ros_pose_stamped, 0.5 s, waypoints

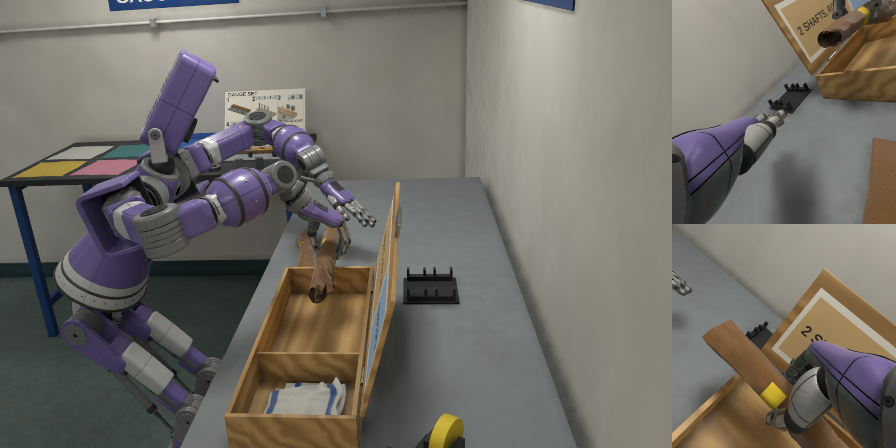R 572 -210 1026, 0 0 -100, 99 13 0, 29, tips 18 22 125, 21 68 126, 4 66 125, -13 64 123. L 564 130 949, 0 -9 -100, -86 50 -5, 29, tips 56 -104 74, 27 -143 96, 5 -154 102, -18 -145 98. Base. Camera 755 -1553 1628, -11 92 -37, 99 10 -6
right_pose: {position: {x: 0.5719, y: -0.2099, z: 1.0256}, orientation: {x: -0.658, y: -0.753, z: 0.001, w: 0.001}}
right_gripper: {position: 0.0295}
right_thumb: {thumb_x: 0.0182, thumb_y: 0.0224, thumb_z: 0.1253}
right_index: {index_x: 0.0210, index_y: 0.0679, index_z: 0.1256}
right_middle: {middle_x: 0.0036, middle_y: 0.0660, middle_z: 0.1253}
right_ring: {ring_x: -0.0132, ring_y: 0.0637, ring_z: 0.1226}
left_pose: {position: {x: 0.5636, y: 0.1304, z: 0.9486}, orientation: {x: 0.498, y: -0.866, z: 0.042, w: 0.022}}
left_gripper: {position: 0.0294}
left_thumb: {thumb_x: 0.0557, thumb_y: -0.1040, thumb_z: 0.0743}
left_index: {index_x: 0.0268, index_y: -0.1432, index_z: 0.0965}
left_middle: {middle_x: 0.0045, middle_y: -0.1537, middle_z: 0.1021}
left_ring: {ring_x: -0.0180, ring_y: -0.1450, ring_z: 0.0976}
base: {forward: 0.0000, left: 0.0000, turn_left: 0.000}

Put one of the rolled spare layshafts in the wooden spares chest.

right_pose: {position: {x: 0.5705, y: -0.2088, z: 1.0307}, orientation: {x: -0.658, y: -0.753, z: 0.001, w: 0.000}}
right_gripper: {position: 0.0146}
right_thumb: {thumb_x: 0.0187, thumb_y: 0.0590, thumb_z: 0.1122}
right_index: {index_x: 0.0201, index_y: 0.0481, index_z: 0.1190}
right_middle: {middle_x: 0.0041, middle_y: 0.0560, middle_z: 0.1213}
right_ring: {ring_x: -0.0118, ring_y: 0.0566, ring_z: 0.1206}
left_pose: {position: {x: 0.5624, y: 0.1312, z: 0.9493}, orientation: {x: 0.498, y: -0.866, z: 0.042, w: 0.022}}
left_thumb: {thumb_x: 0.0557, thumb_y: -0.1043, thumb_z: 0.0744}
left_index: {index_x: 0.0269, index_y: -0.1432, index_z: 0.0965}
left_middle: {middle_x: 0.0046, middle_y: -0.1531, middle_z: 0.1014}
left_ring: {ring_x: -0.0172, ring_y: -0.1447, ring_z: 0.0980}
base: {forward: 0.0012, left: -0.0217, turn_left: 0.000}
